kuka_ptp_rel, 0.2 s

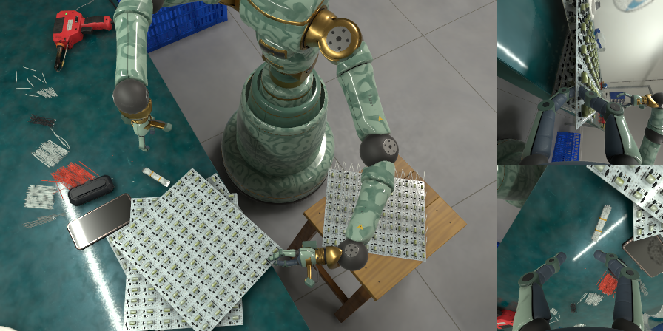R joints 133 13 -123 65 128 -83 16, 521 -62 868, 0 0 -100, 91 41 0, 29, tips 0 -20 96, 0 20 96. L joints 67 55 -47 51 -37 65 -102, 568 314 789, 57 -79 -23, -8 -33 94, 0, tips 0 2 95, 0 -4 96. Torso joints 172. Camera 777 395 1738, -35 -24 -91, -58 81 0

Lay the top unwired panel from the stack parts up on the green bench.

R: PTP_REL {A1 -4.47, A2 -3.11, A3 0.96, A4 -5.90, A5 -1.86, A6 0.44, A7 6.69}
R: GRIP(30.1)
L: PTP_REL {A1 -4.86, A2 1.11, A3 3.51, A4 0.48, A5 6.23, A6 1.50, A7 -0.51}
L: SET_thumb({thumb_x 0.0, thumb_y -2.8, thumb_z -3.0})
L: SET_index({index_x 0.0, index_y 2.8, index_z -5.3})
